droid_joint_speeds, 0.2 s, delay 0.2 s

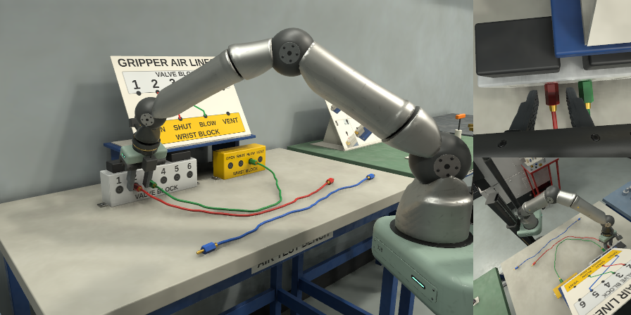R joints 21 49 -3 69 -18 42 48, 682 -336 936, 21 -36 -91, -86 -51 0, 36. Torso joints 509. Base. Camera 594 714 1262, -17 -96 -24, -99 17 0

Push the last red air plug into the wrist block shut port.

[-0.14, -0.49, -0.27, 0.68, -0.01, -0.03, 0.43, 0.67, 0.000, 0.000, 0.000, 0.00]
